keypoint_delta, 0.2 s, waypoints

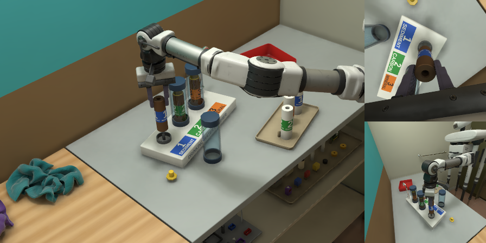R -146 911 1358, 0 100 0, -99 0 -13, 35. Base. Camera 1949, -5 59 81, 100 8 0

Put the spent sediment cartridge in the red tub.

R500454500465500495535500505 B500500500
